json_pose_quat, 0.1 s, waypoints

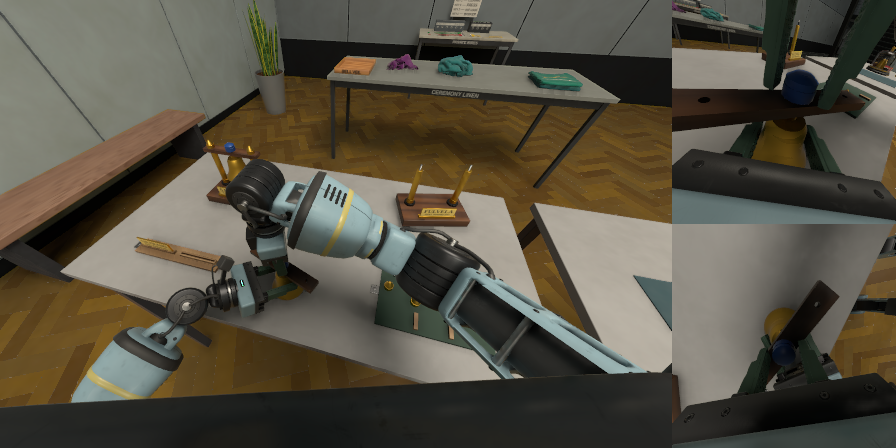R 449 109 932, 0 0 -100, -98 -19 0, 40. L 450 105 864, 43 -86 -27, -89 -45 0, 55. Base. Camera 166 -4 1364, 67 -3 -74, -4 -100 0
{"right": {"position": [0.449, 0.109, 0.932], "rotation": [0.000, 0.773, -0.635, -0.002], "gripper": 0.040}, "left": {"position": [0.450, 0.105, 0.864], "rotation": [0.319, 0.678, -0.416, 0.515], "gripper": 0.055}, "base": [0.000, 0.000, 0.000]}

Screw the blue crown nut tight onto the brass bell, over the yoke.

{"right": {"position": [0.449, 0.108, 0.933], "rotation": [-0.002, 0.963, -0.268, 0.000], "gripper": 0.039}, "left": {"position": [0.449, 0.106, 0.865], "rotation": [0.318, 0.680, -0.417, 0.513], "gripper": 0.048}}
